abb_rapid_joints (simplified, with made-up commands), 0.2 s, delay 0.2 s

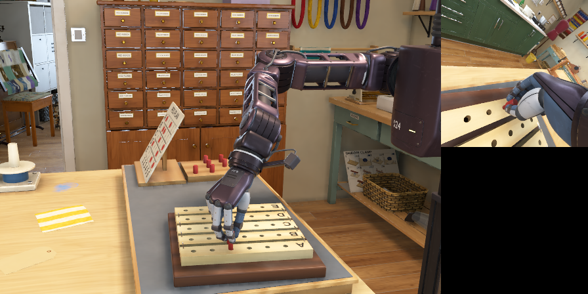R joints 93 3 -109 80 -113 44 -129, 533 157 106, 0 0 -100, 75 67 0, 6, tips 13 30 104, 20 47 105, 6 50 105, -9 35 47, -18 35 43. Torso joints 727. Base. Camera 683 905 480, -16 -95 -27, -99 16 2
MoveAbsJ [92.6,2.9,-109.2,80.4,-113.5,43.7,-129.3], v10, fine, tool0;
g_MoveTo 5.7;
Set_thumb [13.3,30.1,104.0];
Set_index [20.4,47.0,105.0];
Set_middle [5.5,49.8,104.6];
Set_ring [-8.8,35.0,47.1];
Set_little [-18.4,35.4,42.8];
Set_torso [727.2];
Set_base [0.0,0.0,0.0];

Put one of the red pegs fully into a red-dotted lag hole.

MoveAbsJ [91.9,2.8,-109.5,79.9,-114.1,43.2,-129.1], v20, fine, tool0;
g_MoveTo 0.0;
Set_thumb [13.9,40.3,100.8];
Set_index [19.1,42.4,103.4];
Set_middle [5.2,44.9,102.7];
Set_ring [-9.0,35.2,46.9];
Set_little [-18.1,35.4,42.8];
Set_base [-0.1,-0.1,0.0];
